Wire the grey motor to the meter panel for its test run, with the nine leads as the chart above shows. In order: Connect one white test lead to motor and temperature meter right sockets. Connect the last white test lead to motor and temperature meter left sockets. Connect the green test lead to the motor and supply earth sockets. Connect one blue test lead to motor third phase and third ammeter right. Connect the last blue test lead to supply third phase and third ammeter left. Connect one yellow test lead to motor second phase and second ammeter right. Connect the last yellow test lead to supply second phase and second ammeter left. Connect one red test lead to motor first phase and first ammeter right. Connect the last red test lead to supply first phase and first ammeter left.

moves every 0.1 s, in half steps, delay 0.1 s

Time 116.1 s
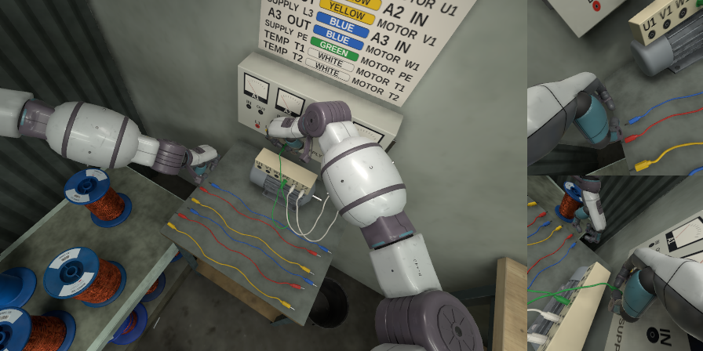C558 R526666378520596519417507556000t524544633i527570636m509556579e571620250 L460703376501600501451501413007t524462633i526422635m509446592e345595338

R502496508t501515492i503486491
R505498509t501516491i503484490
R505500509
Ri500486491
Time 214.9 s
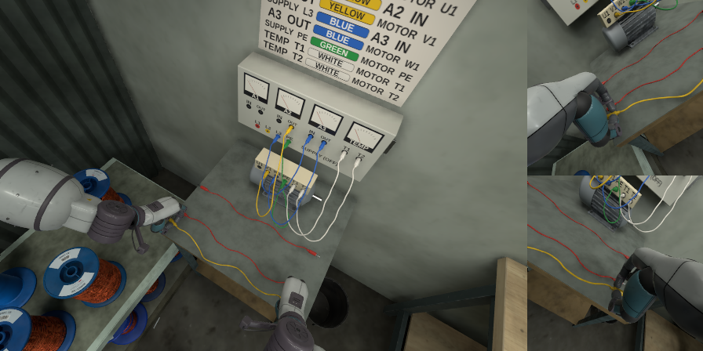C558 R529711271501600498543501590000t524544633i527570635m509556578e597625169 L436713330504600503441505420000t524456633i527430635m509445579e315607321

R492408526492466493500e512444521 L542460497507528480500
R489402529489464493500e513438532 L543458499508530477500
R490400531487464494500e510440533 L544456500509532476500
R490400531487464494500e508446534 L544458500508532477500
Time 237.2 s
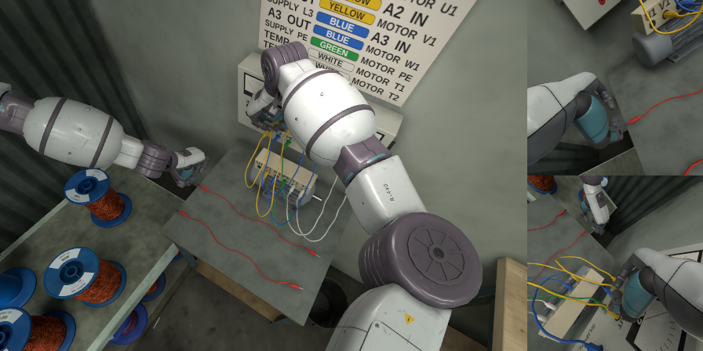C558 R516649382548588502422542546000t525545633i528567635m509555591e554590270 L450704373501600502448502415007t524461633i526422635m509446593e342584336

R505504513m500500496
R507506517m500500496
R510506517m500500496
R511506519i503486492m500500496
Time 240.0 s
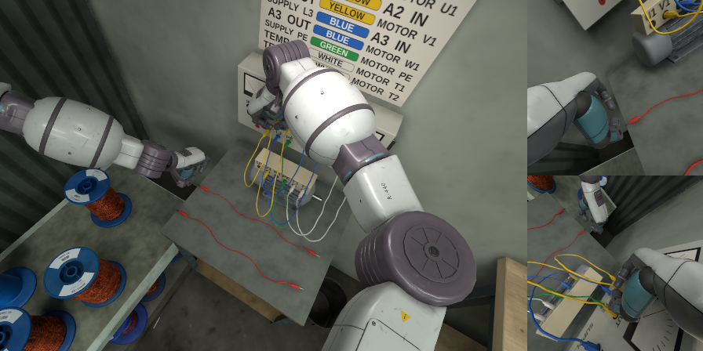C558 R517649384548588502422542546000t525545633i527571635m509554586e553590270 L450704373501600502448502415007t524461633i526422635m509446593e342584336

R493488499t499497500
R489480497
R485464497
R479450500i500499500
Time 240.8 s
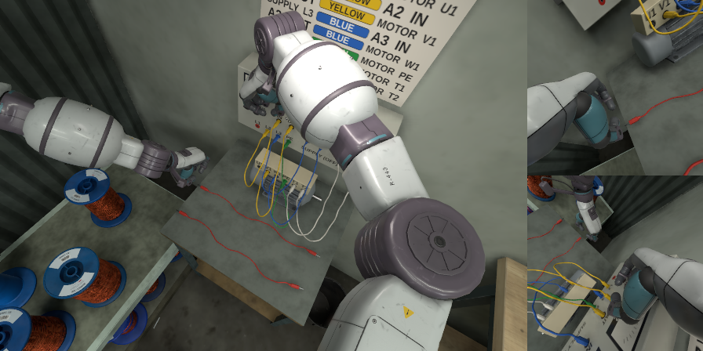C558 R511633384548588502422542546007t524538633i526578635m508554593e549582272 L450704373500600502448502415007t524461633i526422635m509446593e342584336

R492474507
R498486504
hold
hold
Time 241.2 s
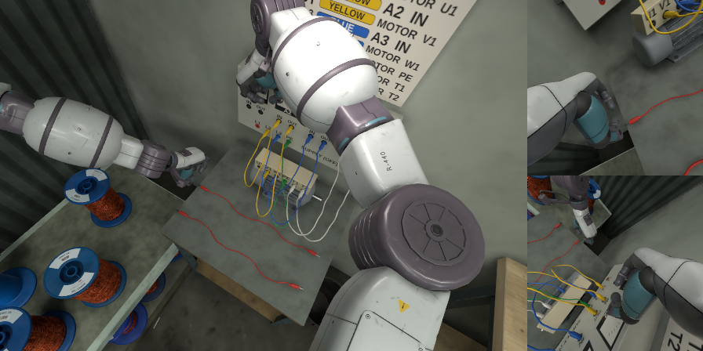C558 R509626386548588502422542546007t524538633i526578635m508554593e546578274 L450704373501600502448502415007t524461633i526422635m509446593e342584336

hold
R502502487501502502500
R503504473501506502500
R512508452502510503500
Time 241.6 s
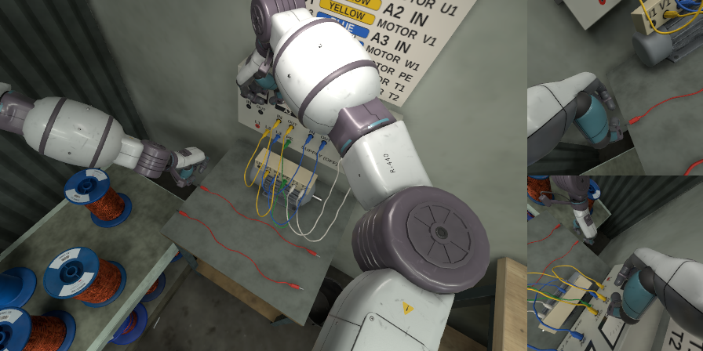C558 R509626384548588502422542547007t524538633i526578635m508554593e547578273 L450704373501600501448502415007t524461633i526422635m509446593e342584336

R518512435503514505500
R531516418505518504500e580502431
R544516412506522506500e587504418
R559512413505528509500e586506412
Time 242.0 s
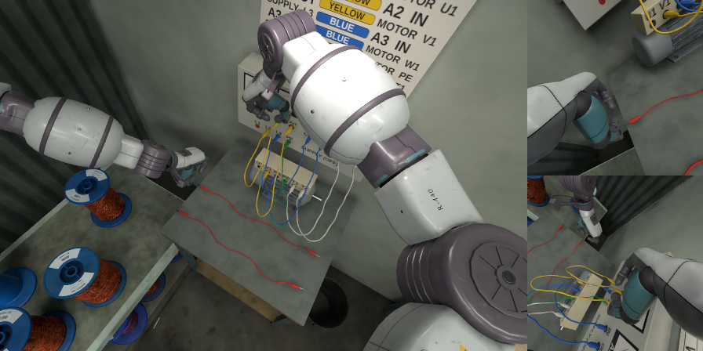C558 R514629369546589499427538557007t524538633i526578635m508554593e561578262 L450703373501600502448502415007t524461633i526422635m509446593e342584336

R572514420506530510500e581512408
R580510427506532510500e573510406
R584508429506532510500e566510405
R583512427505532509500e560514404
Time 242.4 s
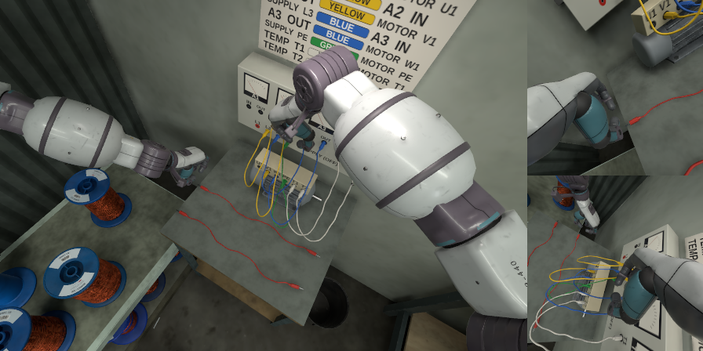C558 R530631352539592495440530574007t524538633i526578635m508554593e579580242 L451703373501600502448502415007t524461633i526422635m509446593e342584336

R583510427507532508500e555514399
R584506429508532509500e551512395
R584510429507534508500e544516396
R583510427507534508500e537516399
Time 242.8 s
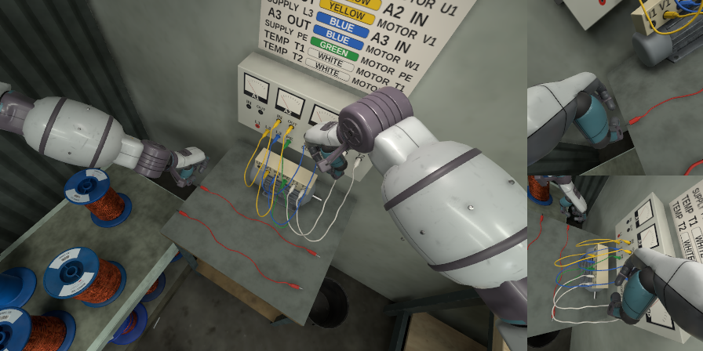C558 R548634336531595492458522588007t524538633i526578635m508554593e591583220 L450704373501600501448502415007t524461633i526422635m509446593e342584336

R579510429507532508500e531512397
R572520433508532509500e523514404
R559534439508532509500
R543546446507534508500
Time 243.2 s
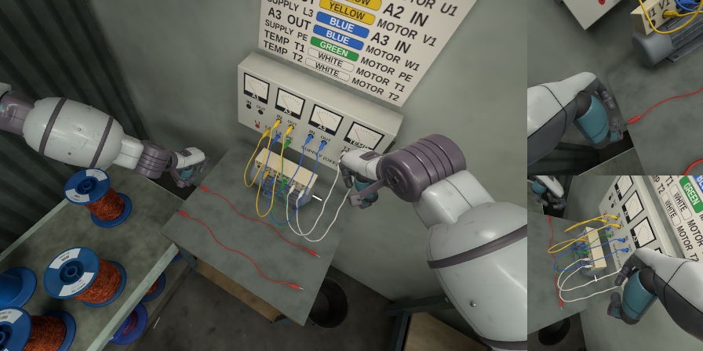C558 R564637321522597491481514597007t524538633i526578635m508554593e598586198 L450704373501600502448502415007t524461633i526422635m509446593e342584336

R528566452507534508500
R516574459509534508500
R509578460509536508500
R507582459508536509500e502528455
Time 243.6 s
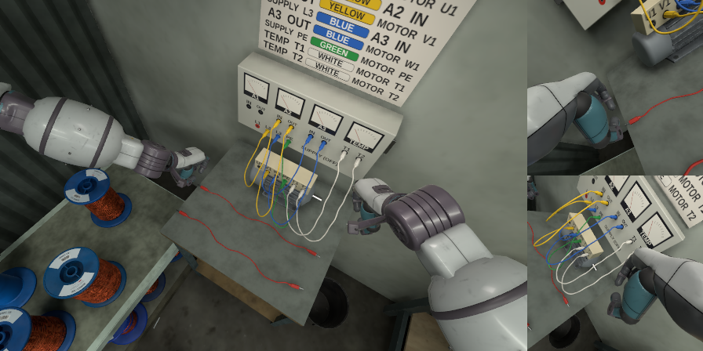C558 R569651311514599492506507600007t524538633i526578635m508554593e601593183 L450704373501600501448502415007t524461633i526422635m509446593e342584336

R507582459508534509500
R505582465508532507500
R502584471508530507500
R498586480506524506500
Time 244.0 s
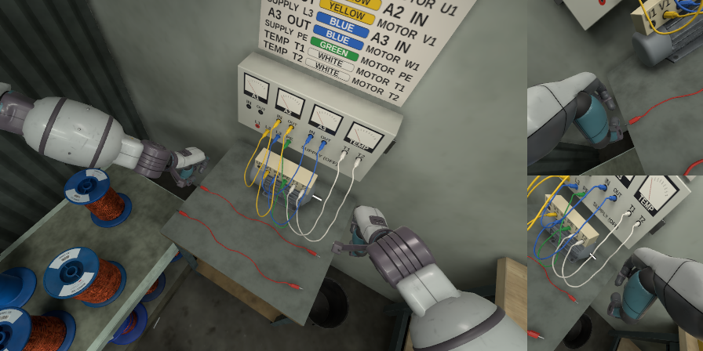C558 R570669303506600496531502595007t524538633i526578635m508554593e601600174 L450703373501600502448502415007t524461633i526422635m509446593e342584336

R496586489505518504500e497530499
R493588500504514502500e498528513
R491586505504512502500
R491580505504510502500
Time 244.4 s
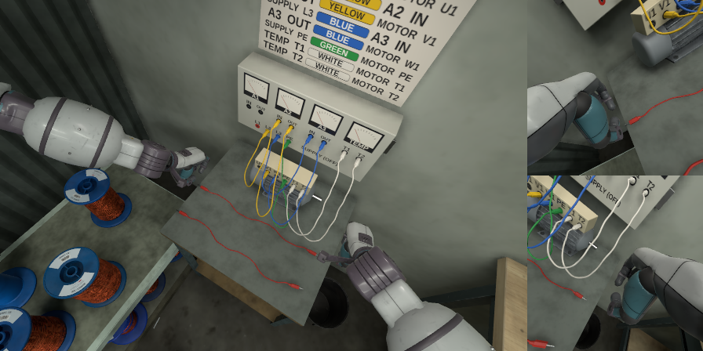C558 R569688301502600498544501590007t524538633i526578635m508554593e600607173 L450704373501600502448502415007t524461633i526422635m509446593e342584336

R492570502503508501500
R494552501501506502500
R497536502501504502500
R498520501
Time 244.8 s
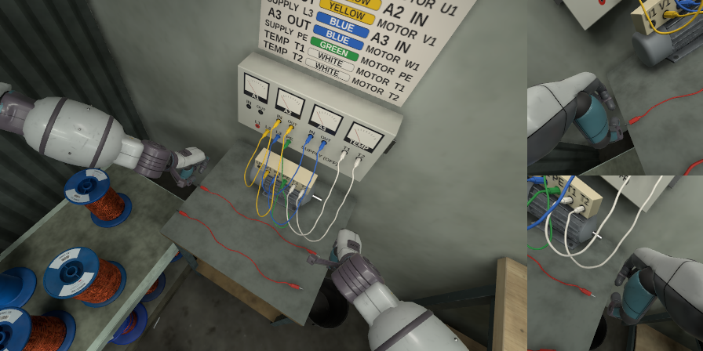C558 R567702302500600499549501587007t524538633i526578635m508554593e599615177 L450704373501600502448502415007t524461633i526422635m509446593e342584336

R500510500
hold
hold
hold
R488514507e499504514 L507516496e504522502
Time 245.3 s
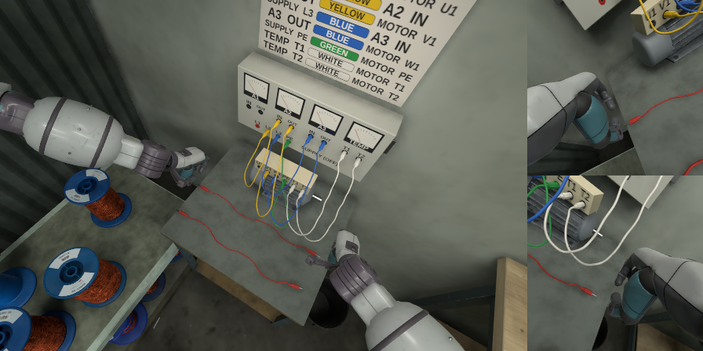C558 R567704302500600500549500587007t524538633i526578635m508554593e599617177 L450704373501600502448502415007t524461633i526422635m509446593e342584336

R473530513e496514530 L516536488500498500500e507546505
R457548522501500497500e493530543 L523558484e511572507
R450556529 L526568485500498500500e515586505
R455558526 L518562487500498500500e510578501
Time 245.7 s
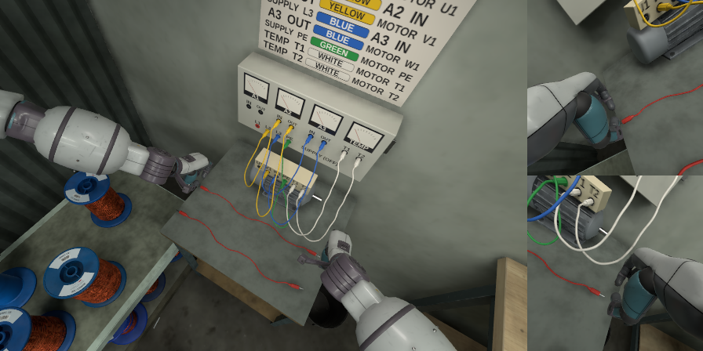C558 R562710305500600500549500587007t524538633i526578635m508554593e598620183 L454710371500600501449501414007t524461633i526422635m509446593e344593338

R469552518 L510544494
R482540505 L502528496
R495526499 L501516497
R500514500 L502508499
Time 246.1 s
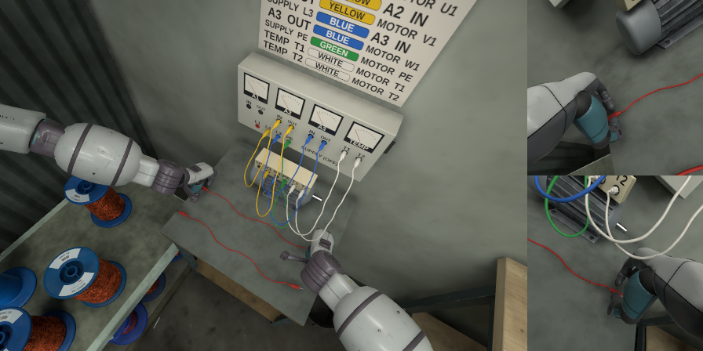C558 R555721309501600500549500587007t524538633i526578635m508554593e595627191 L456721369500600501450501414007t524461633i526422635m509446593e346604338

R500510500
hold
Li500500501
hold
